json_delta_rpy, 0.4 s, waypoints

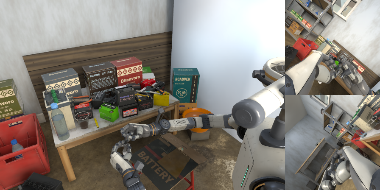R 554 -46 534, 19 97 12, 98 -20 9, 0, tips 18 39 106, 20 51 108, 6 45 63, -10 43 56, -22 42 51. L 557 -45 493, 8 -99 -10, -98 -5 -21, 10, tips 15 -34 124, 25 -60 124, 6 -59 125, -10 -43 56, -22 -42 51. Camera 300 516 1107, 25 -83 -51, -96 -27 -3

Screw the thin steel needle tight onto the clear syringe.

{"right": {"position": {"x": 33.6, "y": 4.1, "z": -15.5}, "rotation": {"roll": 1.7, "pitch": 1.7, "yaw": -16.5}, "thumb": {"thumb_x": 1.8, "thumb_y": 2.1, "thumb_z": -1.0}, "index": {"index_x": 0.0, "index_y": -2.5, "index_z": -2.2}, "middle": {"middle_x": 0.0, "middle_y": -1.1, "middle_z": 4.1}, "ring": {"ring_x": 0.0, "ring_y": -1.1, "ring_z": 3.1}, "little": {"little_x": 1.1, "little_y": -1.1, "little_z": 3.1}}, "left": {"position": {"x": 29.0, "y": 5.1, "z": -14.3}, "rotation": {"roll": -2.4, "pitch": -1.7, "yaw": 15.8}, "grip": 0.00, "thumb": {"thumb_x": 3.0, "thumb_y": -23.1, "thumb_z": -9.0}, "index": {"index_x": -1.5, "index_y": 7.7, "index_z": -2.7}, "middle": {"middle_x": -0.6, "middle_y": 13.6, "middle_z": -6.7}, "ring": {"ring_x": -0.1, "ring_y": -0.2, "ring_z": -0.3}, "little": {"little_x": 0.3, "little_y": -0.1, "little_z": 0.1}}}
